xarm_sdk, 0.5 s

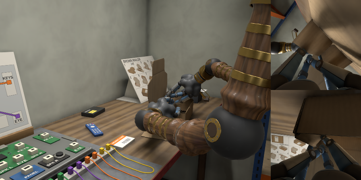R 756 -220 75, 71 18 -68, 18 89 42, 0, tips 0 28 161, 31 6 189, -1 36 190, -33 3 190. L 638 -66 70, 40 -90 -14, -5 13 -99, 0, tips 0 -28 161, 32 -5 189, -1 -36 190, -32 -4 190. Base. Camera -68 725 401, 75 -62 -22, -63 -78 1
right.set_servo_cartesian([756.3, -219.6, 74.8, 148.4, 36.5, 148.6])
right.set_gripper_position(0)
right.move_thumb(0.0, 27.6, 160.8)
right.move_index(30.6, 6.3, 189.3)
right.move_middle(-1.3, 36.1, 190.4)
right.move_ring(-33.0, 3.1, 190.2)
left.set_servo_cartesian([638.4, -65.6, 70.3, -98.1, 0.2, -156.0])
left.set_gripper_position(0)
left.move_thumb(0.0, -27.6, 160.9)
left.move_index(32.1, -5.5, 189.4)
left.move_middle(-0.9, -36.4, 190.2)
left.move_ring(-31.8, -3.8, 189.6)
base.move(0.0, 0.0, 0.0)

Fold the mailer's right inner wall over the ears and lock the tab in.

right.set_servo_cartesian([752.2, -215.8, 69.4, 152.9, 39.4, 156.1])
right.move_thumb(0.0, 28.9, 159.3)
right.move_index(31.6, 4.1, 189.3)
right.move_middle(-1.3, 33.9, 190.2)
right.move_ring(-31.7, 3.9, 189.4)
left.set_servo_cartesian([633.6, -65.2, 54.6, -95.3, 0.3, -156.4])
left.move_thumb(0.0, -30.0, 159.2)
left.move_index(39.5, 13.5, 190.2)
left.move_middle(-0.9, -34.4, 190.0)
left.move_ring(-37.4, 20.4, 189.1)
base.move(0.1, -0.1, 0.0)
